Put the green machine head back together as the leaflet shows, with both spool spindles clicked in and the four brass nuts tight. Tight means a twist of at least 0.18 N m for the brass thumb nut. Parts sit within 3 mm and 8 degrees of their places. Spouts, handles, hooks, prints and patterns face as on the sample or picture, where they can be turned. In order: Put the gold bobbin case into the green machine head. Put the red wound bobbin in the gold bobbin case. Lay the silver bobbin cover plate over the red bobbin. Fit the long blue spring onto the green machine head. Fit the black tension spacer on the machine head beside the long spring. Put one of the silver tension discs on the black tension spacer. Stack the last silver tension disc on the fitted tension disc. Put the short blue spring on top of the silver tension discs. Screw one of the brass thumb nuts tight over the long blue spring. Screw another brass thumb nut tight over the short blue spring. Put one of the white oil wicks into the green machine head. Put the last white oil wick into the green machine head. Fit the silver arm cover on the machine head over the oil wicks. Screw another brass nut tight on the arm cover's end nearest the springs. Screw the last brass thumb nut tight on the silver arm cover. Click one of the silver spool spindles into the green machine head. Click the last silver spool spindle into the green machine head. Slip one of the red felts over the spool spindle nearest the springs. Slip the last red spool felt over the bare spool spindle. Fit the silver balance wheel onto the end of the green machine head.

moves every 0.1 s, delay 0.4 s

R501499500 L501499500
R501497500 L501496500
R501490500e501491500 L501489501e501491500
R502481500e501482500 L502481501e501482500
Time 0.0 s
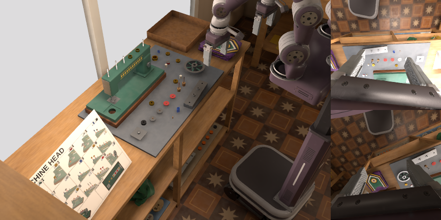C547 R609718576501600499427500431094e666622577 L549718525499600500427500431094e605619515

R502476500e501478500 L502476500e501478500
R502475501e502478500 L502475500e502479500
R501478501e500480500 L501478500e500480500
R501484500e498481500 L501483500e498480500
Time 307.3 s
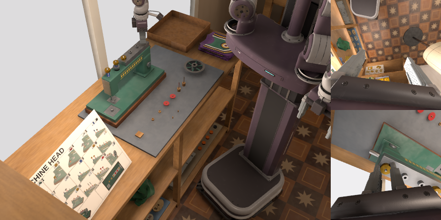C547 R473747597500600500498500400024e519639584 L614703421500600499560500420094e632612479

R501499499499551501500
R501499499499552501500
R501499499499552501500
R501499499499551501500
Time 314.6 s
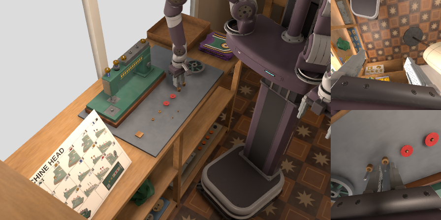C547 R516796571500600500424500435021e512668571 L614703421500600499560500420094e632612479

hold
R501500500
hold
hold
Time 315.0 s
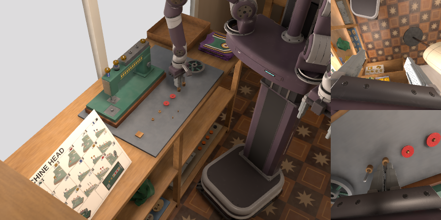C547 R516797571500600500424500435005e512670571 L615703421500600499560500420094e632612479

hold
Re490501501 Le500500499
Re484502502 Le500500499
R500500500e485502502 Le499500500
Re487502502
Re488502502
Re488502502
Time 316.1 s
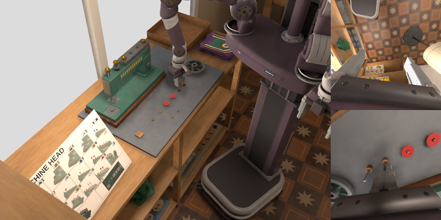C547 R516797571500600500424500435005e506670572 L614703421500600499560500420094e632612479

R502487500500499500500
R500479500
R497475500500496500500
R493476499500491500500
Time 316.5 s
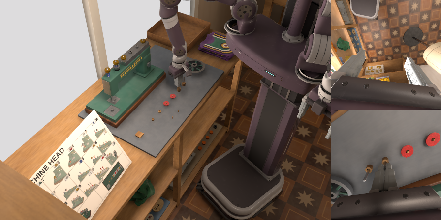C547 R516796571500600500424500435005e504670572 L615703421500600499560500420094e632612479

R488478499500486500500
R484478499500483500500
R482477500500482500500
R482476500500482500500
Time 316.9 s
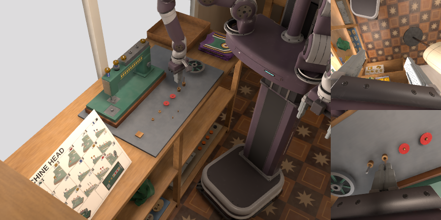C547 R515788571500600500426500433005e503662572 L614703421500600499560500420094e632612479

R483477499500483500500
R485479499500484500500
R486480500501486500500
R485479500500485500500
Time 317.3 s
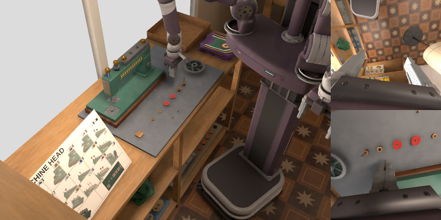C547 R509779571500600500444500417005e506651571 L614703421500600499560500420094e632612479

R484478499500483500500
R482476499499482500500
R482476499500482500500
R483476499501482500500
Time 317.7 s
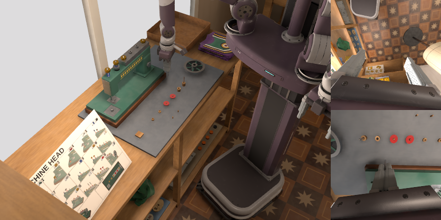C547 R501769570500600500466500406005e510642570 L614703421500600499560500420094e632612479

R483476499500482500500
R482475500500482500500
R483476500500482500500
R483476499500482500500
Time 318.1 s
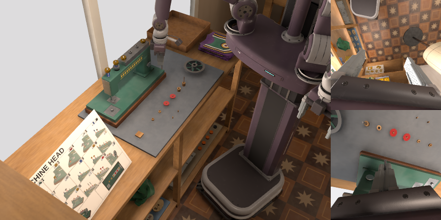C547 R494761570500600499489499401005e514635569 L614703421500600499560500420094e632612479

R482476499500482500500
R482476499501482500500
R483476500501482501500
R482478501500482501500
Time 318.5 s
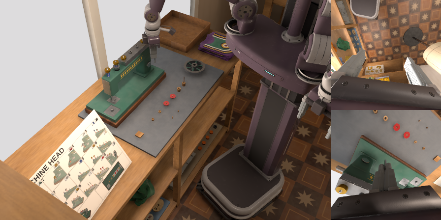C547 R485749569500600499521499402005e518630569 L614703421500600499560500420094e632612479

R480481502500482500500
R478486503500482500500
R476491505500482500500
R475495506500483500500
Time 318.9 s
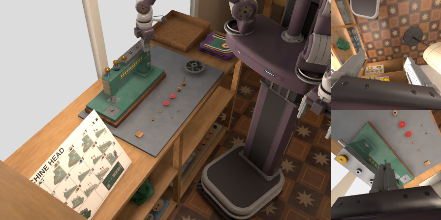C547 R477738569500600500547500412005e521627568 L614703421500600499560500420094e632612479

R476497507500484501500
R481500506501487501500
R487503505501491501500
R493506503500495501500
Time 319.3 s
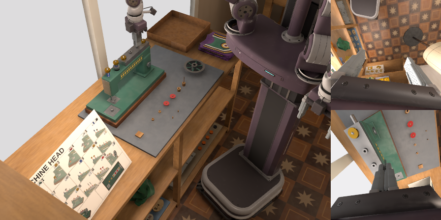C547 R468733570500600499567499426005e519629569 L615703421500600499560500420094e632612479

R498508501
R501506500
R502501499500500500500
hold
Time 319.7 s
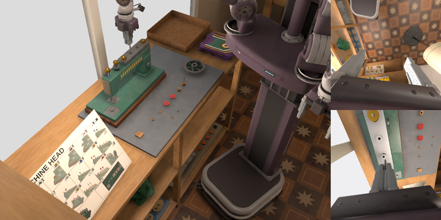C547 R457733573500600500583500444005e514635570 L614703421500600499560500420094e632612479

hold
hold
hold
hold
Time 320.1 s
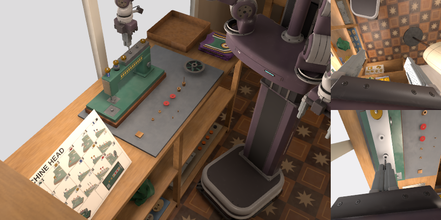C547 R457735573500600499584500445005e513637570 L614703421500600499560500420094e632612479

R502499501
hold
R502498500
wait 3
R502500501
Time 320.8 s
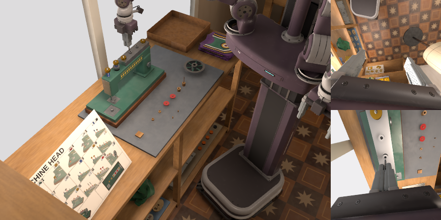C547 R457735573500600499584500445005e513637570 L614703421500600499560500420094e632612479

R503500502
R503500503
R503500503501500500500
R503501502
R502502500
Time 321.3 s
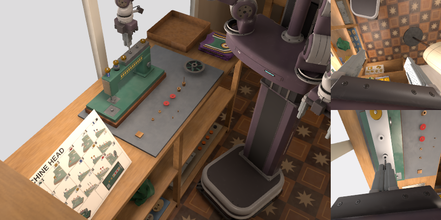C547 R457736573500600499584500445005e513637570 L614703421500600499560500420094e632612479

R501503500
R501503500
R501504500
R502504500
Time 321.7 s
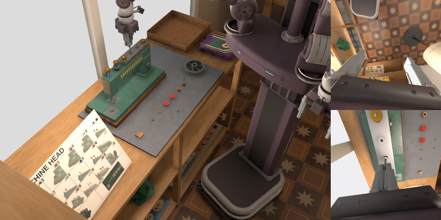C547 R458736574500600500584500445005e513637571 L614703421500600499560500420094e632612479

R502503500
R501503500
hold
hold
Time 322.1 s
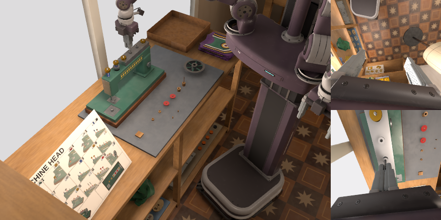C547 R458739574500600500584500445005e512638571 L614703421500600499560500420094e632612479

hold
R502502501
R502504501
R502507500
R502509500
R501511500
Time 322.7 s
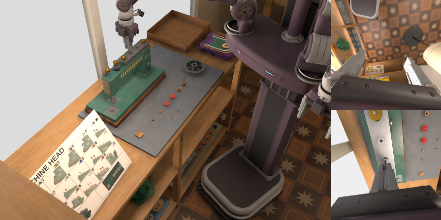C547 R457740574500600500584500445005e512639571 L614703421500600499560500420094e632612479

R501513500
hold
hold
hold
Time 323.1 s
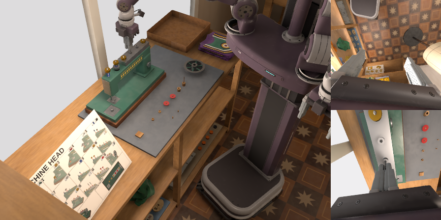C547 R458740574499600501584501445005e512639571 L615703421500600499560500420094e632612479

R501509500
R501506500
R501503500
R501501500
R502500500
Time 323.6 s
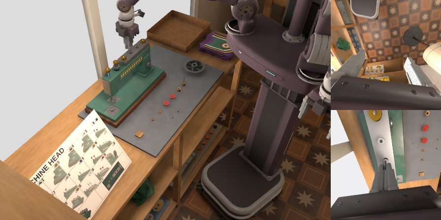C547 R458740574499600501584501445005e511640571 L615703421500600500560500420094e632612479

hold
hold
R501499500
hold
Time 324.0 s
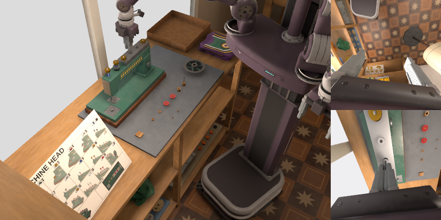C547 R458740574500600500584500445005e512639571 L614703421500600499560500420094e632612479

R501498500
hold
hold
R502498500500500501512
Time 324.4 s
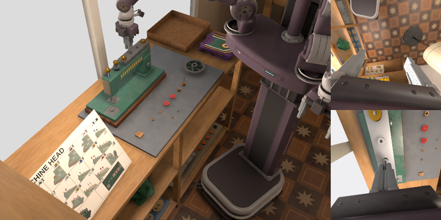C547 R458740574500600500584500445005e512639571 L614703421500600499560500420094e632612479

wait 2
R501499500
R501497500
R501493500
R502486501
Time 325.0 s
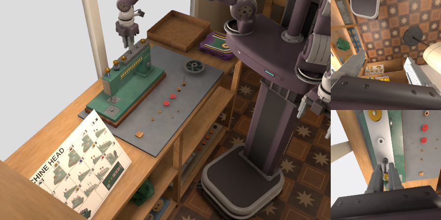C547 R458740574500600500584500445017e512639571 L614703421500600499560500420094e632612479

R502478500
R507478499500500500504
R514484498
R523491496
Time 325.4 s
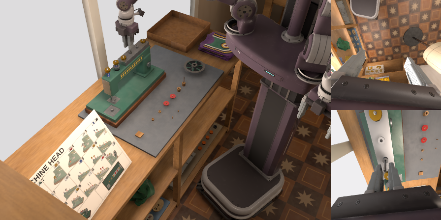C547 R458738574500600500584501445017e512638571 L614703421500600499560500420094e632612479

R533496494
R539504495
R540515497
R539525501
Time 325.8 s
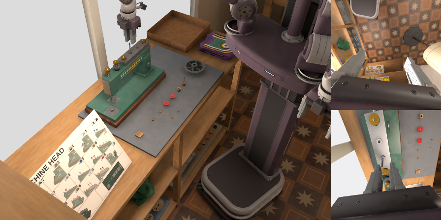C547 R461731573499600500584501445021e517632570 L614703421500600499560500420094e632612479

R537533504
R536537506
R535538506
R535537505
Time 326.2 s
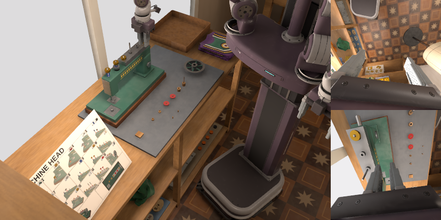C547 R476733571499600500584501445021e523624569 L615703421500600499560500420094e632612479

R535537505
R535537506499501500500
R536537506
R535536506
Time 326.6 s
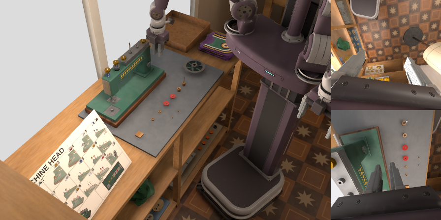C547 R493752574499600500584501445021e520628571 L614703421500600499560500420094e632612479

R534536505
R530532505
R525526504
R519519503
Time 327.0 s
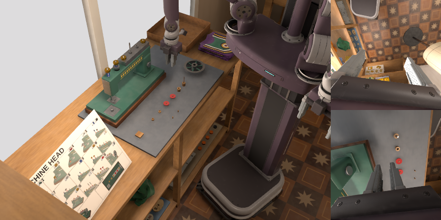C547 R509768576500600500583500444021e513639575 L615703421500600500560500420094e632612479

R513512502
R507506501
hold
R501499500
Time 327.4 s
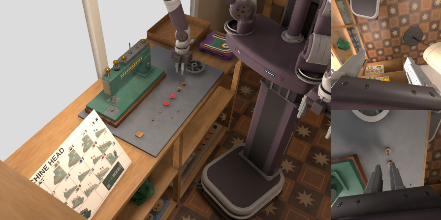C547 R521782578500600500583500444021e507655580 L614703421500600499560500420094e632612479

hold
R501499500
R501502500
R502506500
R502511501
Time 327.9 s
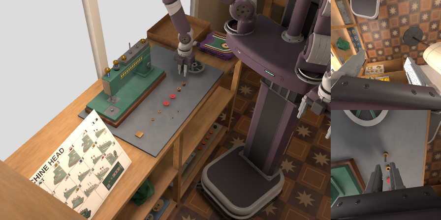C547 R523784578500600500583500444021e506659582 L614703421500600499560500420094e632612479

R501516501
R501518501
R501516500
R500513500
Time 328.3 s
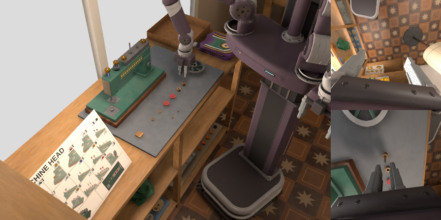C547 R523786578500600500583500444021e506661582 L615703421500600499560500420094e632612479

R501511500
R501507500
hold
hold
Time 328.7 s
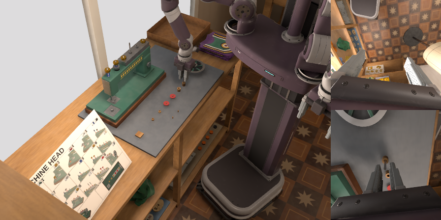C547 R524794579500600500583500444021e504669583 L614703421500600499560500420094e632612479

R501499500500500500480
hold
hold
hold
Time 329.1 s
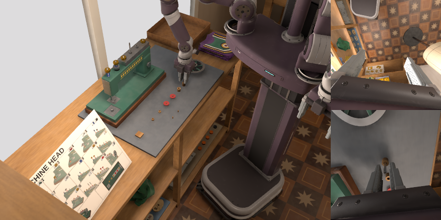C547 R524797579500600500583500444021e504672583 L614703421500600499560500420094e632612479

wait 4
R500500500
hold
hold
R500495500
R499488500
R498479500
R496471499
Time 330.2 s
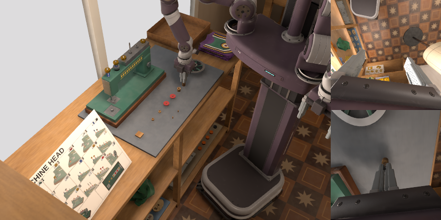C547 R524797579500600500583500444005e504672583 L615703421500600499560500420094e632612479

R486466500
R476463500
R470459500
R467457500
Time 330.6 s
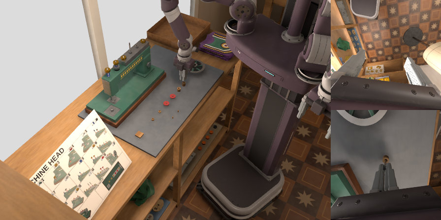C547 R523792579500600500583500444005e505667582 L614703421500600499560500420094e632612479

R466456501
R467455501
R467455501500499500500
R466456500
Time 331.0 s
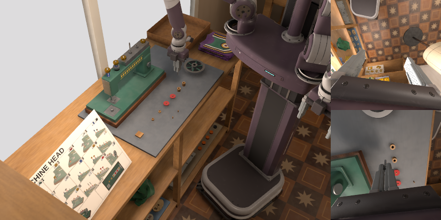C547 R513776579499600500583500444005e509648579 L615703421500600499560500420094e632612479

R466456500
R466456500
R465459502
R463465504
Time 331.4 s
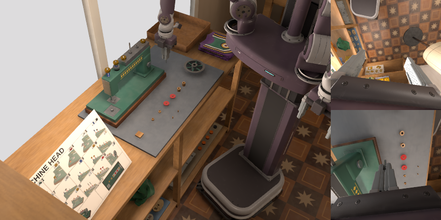C547 R498757579499600500583500445005e518632576 L614703421500600499560500420094e632612479

R461477507
R462489510
R469498509
R478503507
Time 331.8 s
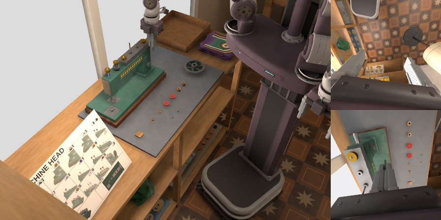C547 R485740579499600500584500445005e524624574 L614703421500600499560500420094e632612479

R489506504
R497507501
R501504500
R502501500501500500500
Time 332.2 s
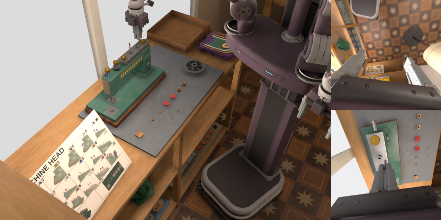C547 R467732583500600499584499445005e519629575 L614703421500600499560500420094e632612479

hold
hold
hold
R502499501
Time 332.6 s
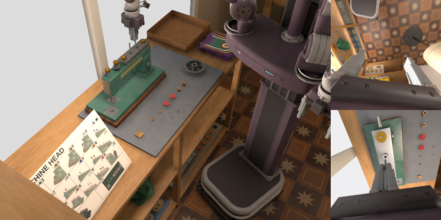C547 R464735584500600499584500445005e517633576 L614703421500600499560500420094e632612479

R503499502
R504500502
R504500502499501500500
R503500502
R502502501
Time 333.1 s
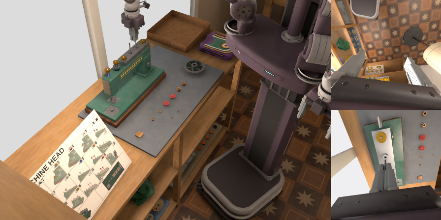C547 R464736584500600500584500445005e517633576 L614703421500600499560500420094e632612479

R502503500
R501504500
R501504500
R501504500
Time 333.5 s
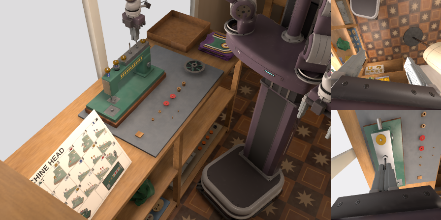C547 R465736585500600499583500445005e517633577 L614703421500600499560500420094e632612479

R501504500
R501503500
hold
R502500500
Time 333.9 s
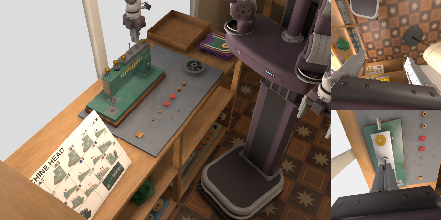C547 R465738585500600499583500445005e516634577 L614703421500600499560500420094e632612479

hold
hold
R501502500
R501504500
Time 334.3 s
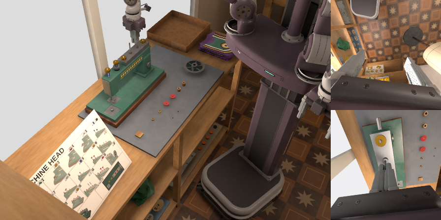C547 R465740585500600499583500445005e515635577 L614703421500600499560500420094e632612479

R501506500
R501509500
R501511500500500500500
R501512500
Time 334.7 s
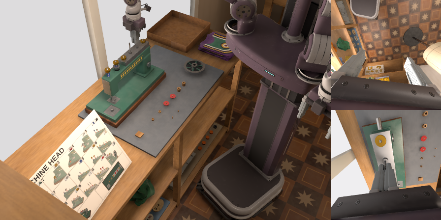C547 R465740585500600500583500445005e515635577 L614703421500600499560500420094e632612479

hold
hold
hold
R501508500
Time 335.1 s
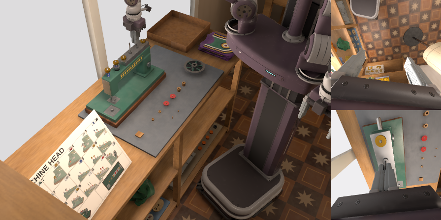C547 R465740585499600500583501445005e515635577 L615703421500600499560500420094e632612479

R501505500
R501502499
R501499499
R501498499
hold
